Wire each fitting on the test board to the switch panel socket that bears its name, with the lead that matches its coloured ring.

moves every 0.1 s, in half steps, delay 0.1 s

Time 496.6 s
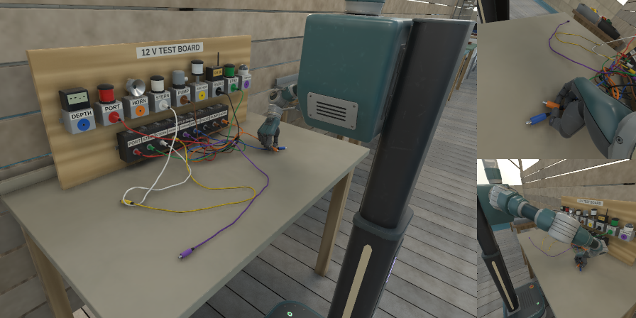C528 R539639542514599491446500416000t518534606i519556608m506543566r491540558l479540553e595544531

R500492497t502519489i503482488m500501499r499502499l500501499
R500484497t504528480i506475478
R500464497500496500500t504530477i506473475m500501499
R499442496502490499500t505531476i507472474
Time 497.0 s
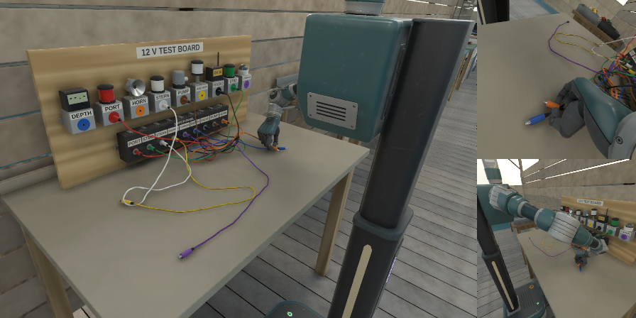C528 R539637542514599491446500416000t518535606i519556608m506544564r490542557l478541552e596543531

R496424493505474496500r500501499
R488414486506458495500t504529477m500500499l500500499
R474420475508450494500
R459436464508448494500
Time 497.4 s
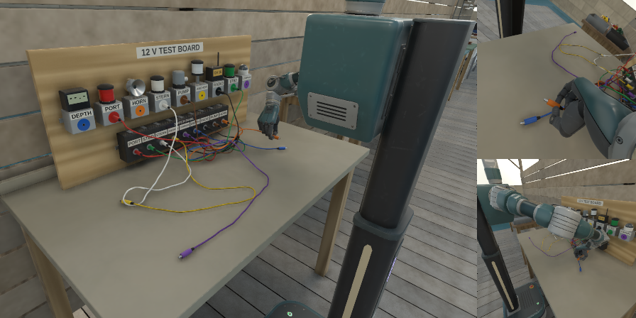C528 R538625542516599495457503410000t518537606i518557608m506545563r490543556l478542551e597537532

R447454453508446494500
R438468448508446494500
R435476445509448495500e423494505
R437478443510450497500e420492502
